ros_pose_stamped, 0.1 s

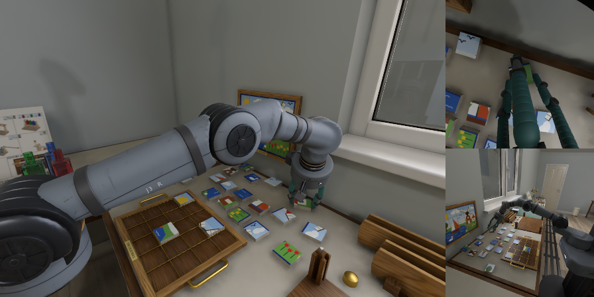R 806 -166 29, 44 22 -87, 77 -59 24, 61. Base. Camera 218 -410 431, 63 68 -37, 73 -68 -1
pose: {position: {x: 0.8057, y: -0.1663, z: 0.0288}, orientation: {x: 0.854, y: 0.454, z: 0.253, w: 0.005}}
gripper: {position: 0.0611}
base: {forward: 0.0000, left: 0.0000, turn_left: 0.000}

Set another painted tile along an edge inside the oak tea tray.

pose: {position: {x: 0.8046, y: -0.1661, z: 0.0438}, orientation: {x: 0.856, y: 0.450, z: 0.253, w: 0.006}}
gripper: {position: 0.0563}
base: {forward: 0.0000, left: -0.0002, turn_left: 0.000}
